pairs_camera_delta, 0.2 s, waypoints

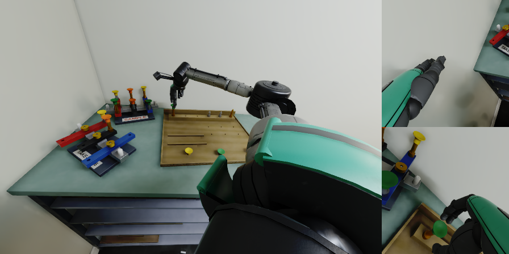R -95 -135 713, -12 79 60, -22 -61 76, 44, tips 15 19 125, 23 77 126, 7 78 127, -10 40 66, -21 39 59. L -355 61 43, -12 81 58, 81 41 -41, 29, tips 55 -104 74, 27 -143 97, 4 -154 102, -18 -145 97, -39 -119 90. Base. Head -55 31. Camera 1304, 11 -81 -58

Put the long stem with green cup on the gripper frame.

R: position x=-3 y=+0 z=+12 rotation rx=-0.1 ry=+0.0 rz=+0.0 grip=-1 thumb thumb_x=-1 thumb_y=+0 thumb_z=+0 index index_x=+1 index_y=-1 index_z=+0 middle middle_x=-1 middle_y=-2 middle_z=-1 ring ring_x=+0 ring_y=+0 ring_z=+0 little little_x=+0 little_y=+0 little_z=+0 | L: position x=+0 y=+0 z=+0 grip=+1 thumb thumb_x=+0 thumb_y=+0 thumb_z=+0 index index_x=+0 index_y=+1 index_z=+1 middle middle_x=+0 middle_y=+1 middle_z=+1 ring ring_x=+0 ring_y=+0 ring_z=+0 little little_x=-1 little_y=-3 little_z=-5
